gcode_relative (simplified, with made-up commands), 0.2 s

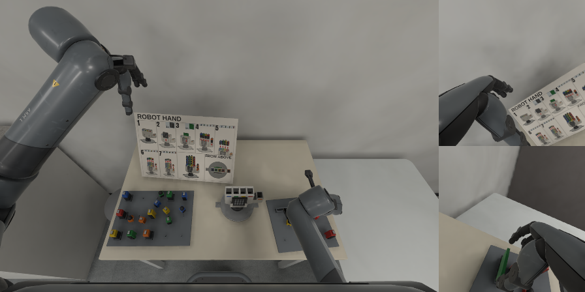R 401 -375 86, 28 4 -96, -5 -100 -5, 46, tips 17 4 124, 27 88 125, 6 44 75, -13 40 66. L 559 234 462, 0 0 -100, -100 0 0, 96, tips 17 13 122, 29 -106 123, 6 -107 125, -18 -107 121. Base. Head 0 53. Camera 125 0 801, 61 0 -79, 0 -100 0

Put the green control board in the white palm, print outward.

T1 G91 G1 X-0.1 Y0.8 Z-12.1 A0.0 B0.0 C0.0 S41.5
T1 M100 (thumb) -0.4 4.1 0.0
T1 M100 (index) -0.7 -7.1 0.0
